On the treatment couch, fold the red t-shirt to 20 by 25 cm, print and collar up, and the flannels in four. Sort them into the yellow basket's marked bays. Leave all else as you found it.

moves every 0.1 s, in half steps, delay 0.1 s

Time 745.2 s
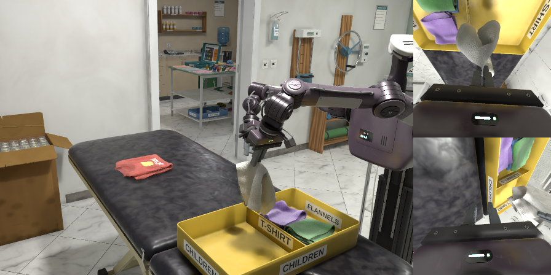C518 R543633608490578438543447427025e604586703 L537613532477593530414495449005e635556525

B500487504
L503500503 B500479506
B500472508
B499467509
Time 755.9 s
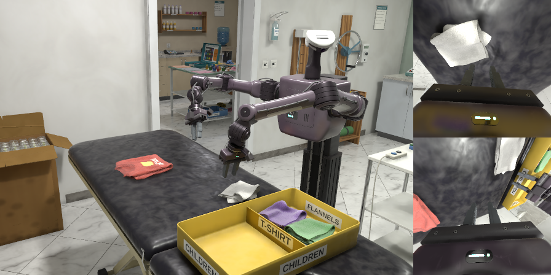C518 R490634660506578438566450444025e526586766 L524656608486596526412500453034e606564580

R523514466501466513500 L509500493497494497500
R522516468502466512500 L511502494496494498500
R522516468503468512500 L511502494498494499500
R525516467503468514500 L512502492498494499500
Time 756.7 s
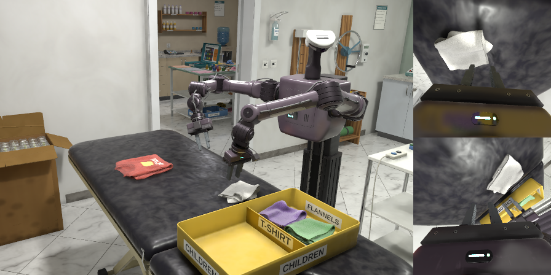C518 R499642645521582447593467486028e516585750 L528658604487597521417500445034e609564578

R523520466503466512500e478488445 L514504493497492497500
R526520465501466513500 L513502490496492498500
R525522467501466513500 L513502490496492498500
R525524467501466513500 L515504491496492498500
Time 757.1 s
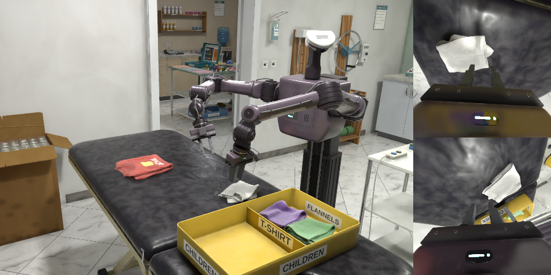C518 R504647637525585455597477510028e512583740 L530659603488598517420501440034e609564577

R523524466503468514500 L515506491497492497500
R524526465503468514500 L516506489497492497500
R524526465502466512500 L517506490496492498500e499496502
R526530465502466512500 L517508490496492498500
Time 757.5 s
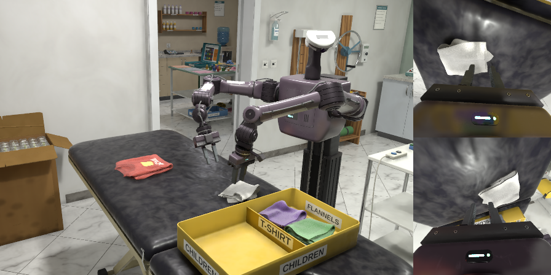C518 R508653630527589463593486535028e509582728 L532660601489598514424501435034e610564576

R526530465501468513500 L517506492495490496500
R526532465503468514500 L518508488495490496500
R526532465503468514500 L517508490494490498500
R525532467502470512500 L517510490497490497500
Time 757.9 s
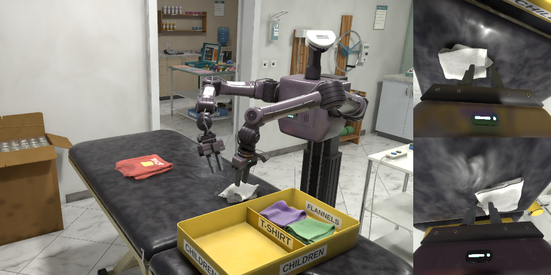C518 R513660622527592471582494557028e508582715 L535662598490599510429500430034e611564576

R523528471500472511500 L516508489497492497500
R518522477501478509500 L512506492496494498500
R513516484501484507500 L511504496498496499500
R508508492 L507502499498496499500
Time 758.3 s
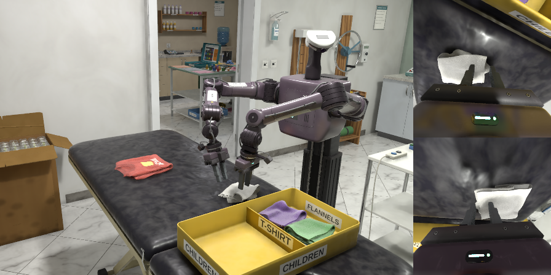C518 R518666615525594478568499573028e509583703 L538664596492599507433500425034e611564575

hold
R502498501 L501498503500500500500
hold
hold
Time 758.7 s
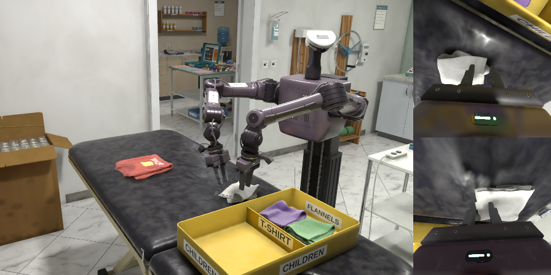C518 R519668614525595479566500575028e510583701 L539665596492600506435500424034e612564575

hold
hold
R504498500 L502498501
hold
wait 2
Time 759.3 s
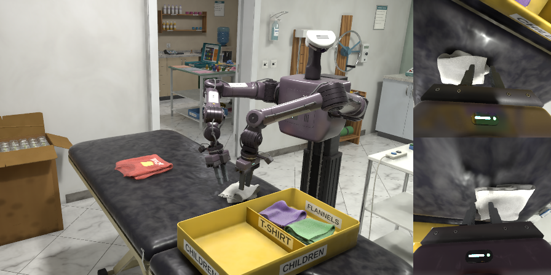C518 R519667614525595479566500575028e510583701 L539665596492599506435500424034e611564575

R503516493500498500503 L501520498
R504534485e506512470 L501540498
R504540485 L502550496
R505538489 L501548498
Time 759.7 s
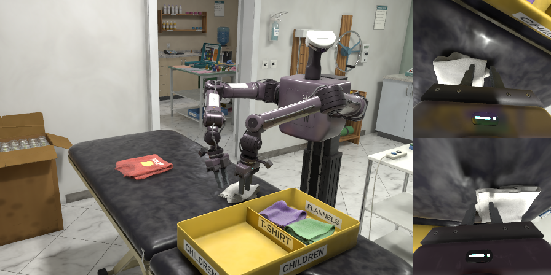C518 R519672611525595479565500576031e510584698 L538670595492599506435500424034e610567575

R504538495 L502546501
R502534501 L504542502
R503520503 L504526502
R502506501 L502508501
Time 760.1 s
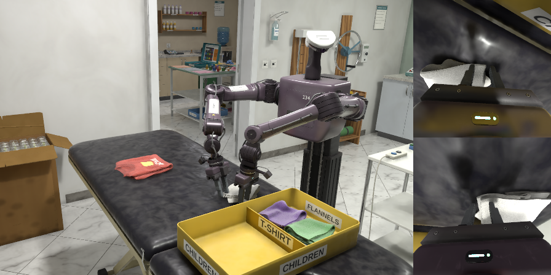C518 R519681611525595479565499576031e511588695 L538680595492600506435500424034e608574575

hold
hold
hold
R502502501 L502502501
hold
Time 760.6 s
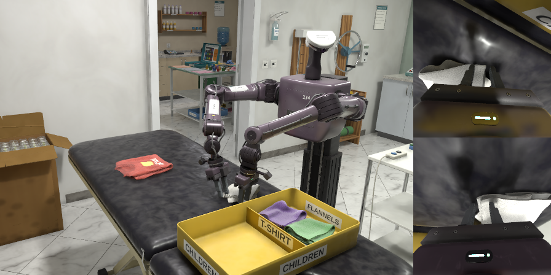C518 R519681610525595479565500576032e511589695 L538681595492599506435500424034e608574575

R502504501 L502502501
hold
L502502501
L502504501
R502504501499500502500
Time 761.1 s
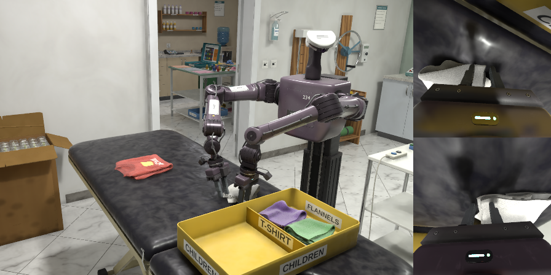C518 R519681610525595479565500576032e511589695 L538681595492599507435500424034e608575575

hold
hold
R502504501500500500500 L503502499501500498500
R502506501507500494500 L502504501507500494500
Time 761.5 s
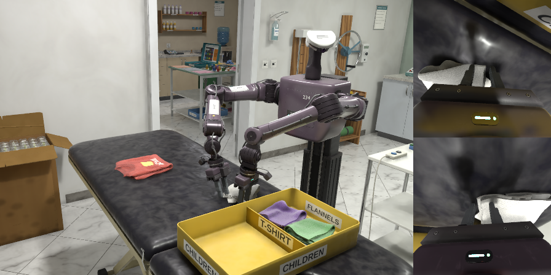C518 R519681610525595479565500576032e511589695 L538681595492599507435500424034e608575575

R502506501513500490496 L502506501511500490496
L503504499508500492500
hold
R503504503500500500500
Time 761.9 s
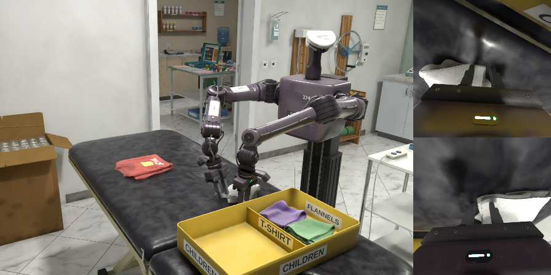C518 R519681610529594485565492576032e513589691 L538682595498599513435508425034e606576576

L502502501
R502504501500500500497 L502504501
hold
hold
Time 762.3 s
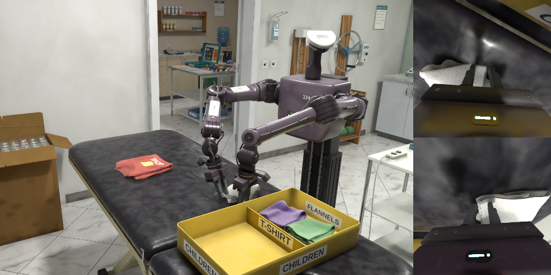C518 R520681610530594485565492576025e513589690 L538682595498599512435508425030e606577576

R502506501499500502497 L502504501500502500494
R503504503 L504504502
R505504504499500502495 L505502504500500500494
R506506507 L507502505
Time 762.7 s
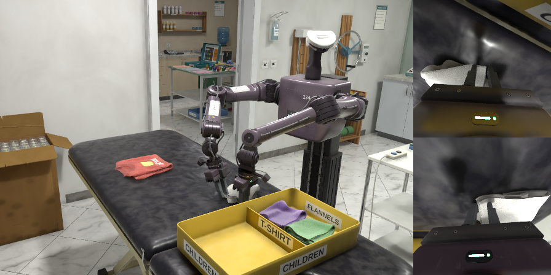C518 R520681611529594485565492576019e513589691 L539682595498599513434508425020e606577576

R506504507500500500494 L507504505500500500494
R508504508 L508502508
R508506508500502500493 L508502508498500499493
R508506508500500500493 L508504508498500499493
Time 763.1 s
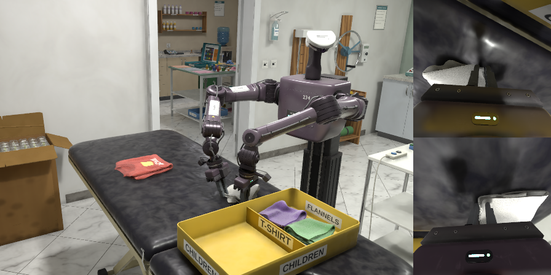C518 R520681611529594484565492576009e512589692 L539682596498599513434508425008e607577576

R505506509 L506504507
R507506509 L508504508
R509506510 L509504508
R507506509502500501490
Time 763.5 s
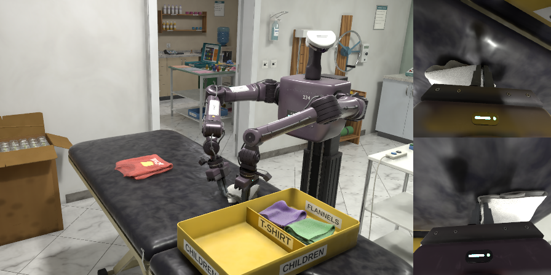C518 R521681612529594484565493576006e512589693 L540682597498599512435508425005e607576575

hold
hold
hold
R506488507499500502500 L505484504497498503500
R508470512496498505500 L508462506493498506500
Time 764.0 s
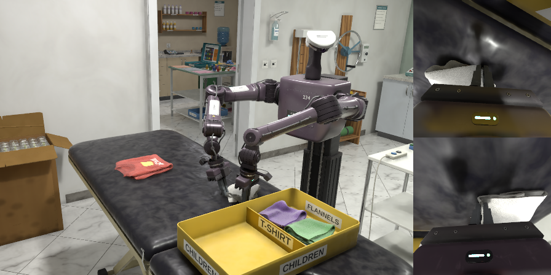C518 R521681613529594484565493576005e512589694 L541682598497599512435508425005e607576575

R512446514492498508500 L509440508492498508500
R516430518492500508500 L512426512492498508500
R519424521493500506500 L517422516494500508500e529452493
R518424523494500504500 L519422517497502507500
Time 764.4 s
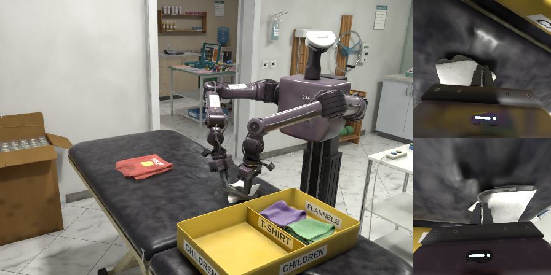C518 R523671615525595480565499576004e510585702 L542671599492599507436500423004e612569573

R520426524497502503500 L520426519499502506500
R522430525498504504500 L522430520499504506500
R519444521499504502500e500474524 L521446518500504504500
R515460515498504499500 L516462513501504503500
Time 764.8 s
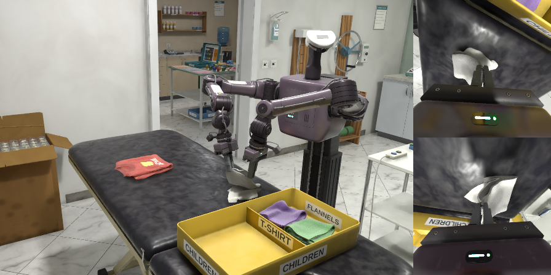C518 R527655621521595476566504575004e509579711 L546654603487599505434495425004e620560571

R508480508 L509482508
L503494503
hold
R502500501
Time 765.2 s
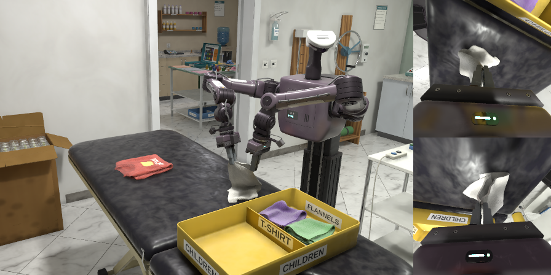C518 R529650623521594475567504574004e509576714 L548649605486599506433495426004e623558571

hold
hold
hold
hold
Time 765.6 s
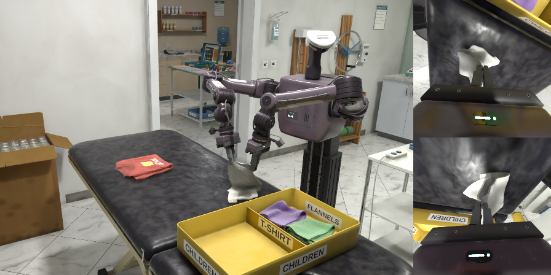C518 R529650623521595475567504574004e509576714 L548649605486599506433495426004e623558571

hold
R502496501 L502496501
R502478501498502504500 L503480499499502502500
R501456498496502505500 L501458498497502503500
R502436496496502505500 L501438498497502503500e512466512
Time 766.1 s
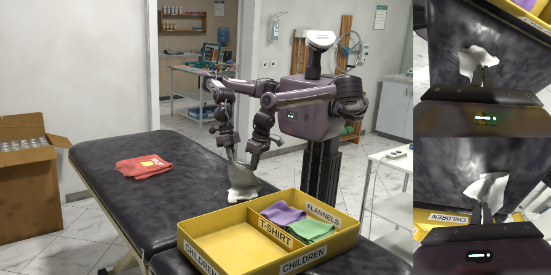C518 R529648623520595475568505573004e509575714 L548648605485599506433495426004e623557571

R499424497495504507500 L500426496494504504500
R496420494493504506500e511454505 L495422491493504506500
R495424491493504506500e515444504 L492424488495504507500
R493426491495504507500e518444503 L491426485496504505500
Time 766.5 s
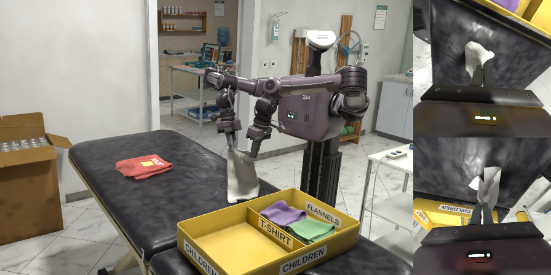C518 R528632622516594470569511572004e510568716 L547632604482598502431489428004e627549573

R492430488495504507500e518452499 L490430483496504505500
R486432481493504506500e517458492 L483434479495504507500
R480436476494504504500e519456486 L475438472495504507500
R472438468496504505500e521458476 L467440464498506506500
